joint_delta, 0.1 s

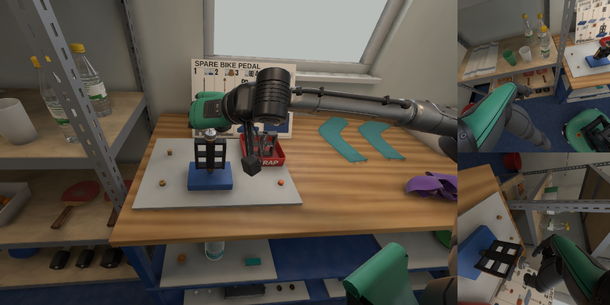R joints 112 75 -96 135 51 -55 -2, 512 -204 1043, 64 -38 -67, 50 86 0, 25, tips 15 20 124, 15 75 125, 7 44 66, -10 41 58, -22 41 51. L joints 92 71 -34 96 103 -115 32, 401 346 1209, -31 -29 -91, -95 13 29, 96, tips 15 12 123, 21 -106 124, 4 -106 125, -13 -107 122, -28 -104 102. Torso joints 228. Base. Head -28 32. Camera 142 -42 1290, 67 -40 -63, -47 -88 7

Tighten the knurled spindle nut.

R510497512496525489489505t500497500i500502500m500500506r500500505l501499505 B500500500
